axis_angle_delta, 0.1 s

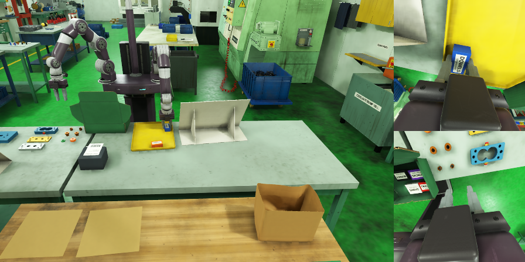R 324 -418 1062, 6 0 -100, 0 -100 0, 36. L 382 240 879, -21 -3 -98, 14 -99 0, 36. Base. Camera 1906 307 1695, -87 8 -49, 8 100 2

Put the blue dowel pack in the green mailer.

right position: 0.0 0.0 0.0; rotation: 0.42 0.91 -0.07 0.1
left position: 0.0 0.0 -0.4; rotation: -0.61 -0.80 0.00 0.5; gripper: 2.6
base: 0.0 0.0 0.0
